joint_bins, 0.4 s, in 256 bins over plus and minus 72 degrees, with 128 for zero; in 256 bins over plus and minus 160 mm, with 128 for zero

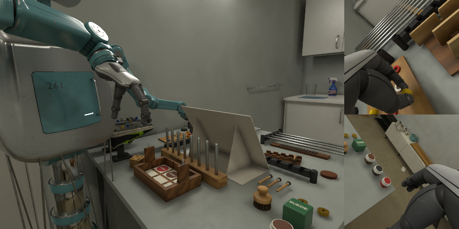R joints 98 16 -96 119 -124 92 -76, 409 -5 326, 0 0 -100, 100 0 0, 96, tips 15 -12 123, 21 106 124, 4 106 125. L joints -11 41 58 46 32 -40 3, 128 805 38, 0 0 -100, -32 -95 0, 1, tips 15 -35 124, 16 -59 125, 7 -44 64. Torso joints 427. Base. Camera 781 -330 416, -58 79 -18, 81 58 -4

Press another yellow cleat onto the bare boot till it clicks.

128 128 128 128 128 128 128 255 128 128 128 128 128 128 128 128 128 109 116 140 171 123 103 144 1 128 128 128 128 128 128 128 127 128 128 128 128 128
